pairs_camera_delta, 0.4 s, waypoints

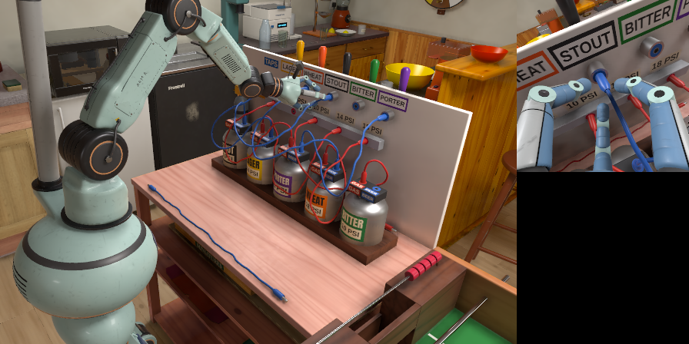R 193 -249 1438, 87 8 48, 8 95 -31, 34, tips 0 -25 147, 22 13 146, -22 13 147. Base. Camera 844, 3 -88 -47

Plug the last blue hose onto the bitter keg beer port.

position x=-42 y=+2 z=-63 rotation rx=+3.3 ry=+5.4 rz=+4.1 grip=+1 thumb thumb_x=+0 thumb_y=+0 thumb_z=+0 index index_x=+0 index_y=+1 index_z=+0 middle middle_x=-1 middle_y=+0 middle_z=-1 | base forward=+0 left=+0 turn_left=+0.0
